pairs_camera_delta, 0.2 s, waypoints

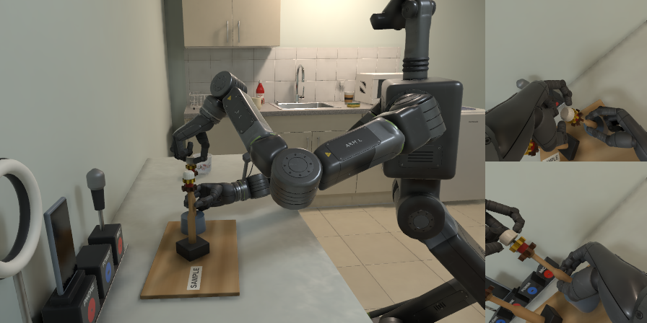R -136 114 943, -47 33 -82, -88 -12 46, 11, tips 16 32 124, 23 58 125, 6 59 125, -10 43 56, -22 42 51. L -139 7 907, 0 96 27, 100 -1 4, 8, tips 4 -30 107, 31 -63 108, 6 -45 70, -10 -41 62, -22 -41 56. Base. Camera 453, -1 -96 -27

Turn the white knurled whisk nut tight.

R: position x=+0 y=+0 z=+0 rotation rx=+0.0 ry=+0.0 rz=-0.1 grip=-11 thumb thumb_x=+3 thumb_y=+22 thumb_z=-8 index index_x=-1 index_y=-12 index_z=-4 middle middle_x=-1 middle_y=-11 middle_z=-5 ring ring_x=+0 ring_y=+0 ring_z=+0 little little_x=+0 little_y=+0 little_z=+0 | L: position x=+1 y=+0 z=+0 grip=+6 thumb thumb_x=+12 thumb_y=+4 thumb_z=+0 index index_x=-10 index_y=-6 index_z=+0 middle middle_x=+0 middle_y=+0 middle_z=-1 ring ring_x=+0 ring_y=+0 ring_z=+0 little little_x=+0 little_y=+0 little_z=+0 | base forward=+0 left=+0 turn_left=+0.0
